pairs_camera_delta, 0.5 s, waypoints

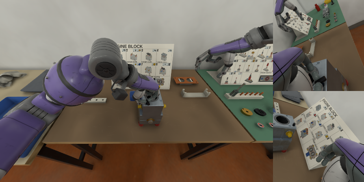R 317 -88 402, 0 71 71, -71 -50 50, 71, tips 15 4 124, 24 89 125, 6 89 125, -10 40 66. L 40 44 360, 3 70 72, -92 30 -26, 0, tips 18 -36 106, 19 -56 107, 7 -44 65, -10 -42 57. Base. Head 0 45. Camera 1265, 0 -71 -71

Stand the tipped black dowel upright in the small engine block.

R: position x=+0 y=+0 z=+0 grip=+1 thumb thumb_x=+0 thumb_y=+0 thumb_z=+0 index index_x=+0 index_y=+0 index_z=+0 middle middle_x=+0 middle_y=+0 middle_z=+0 ring ring_x=+0 ring_y=+0 ring_z=+0 | L: position x=+3 y=-13 z=-3 rotation rx=+11.3 ry=+9.7 rz=+1.9 grip=+1 thumb thumb_x=+0 thumb_y=-3 thumb_z=-1 index index_x=+1 index_y=+2 index_z=-1 middle middle_x=+0 middle_y=+0 middle_z=+0 ring ring_x=+0 ring_y=+1 ring_z=+0 | head pan=+0.0 tilt=-0.1
